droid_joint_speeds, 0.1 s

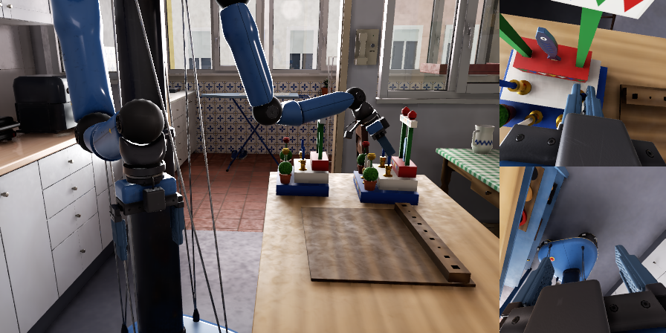R joints 0 8 101 0 -109 0, 480 -215 166, 0 0 -100, 0 -100 0, 94. L joints 74 11 90 16 -69 -28, 285 723 171, 40 43 -81, 74 -68 0, 9. Torso joints 830. Base. Camera 1123 -431 495, -80 54 -27, 56 83 0

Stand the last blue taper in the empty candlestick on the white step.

[-0.01, 0.00, 0.00, 0.00, 0.00, 0.01, 0.00, 0.00, 0.02, -0.16, 0.02, 0.13, -0.04, 1.00, 0.000, 0.000, 0.000, 0.00]
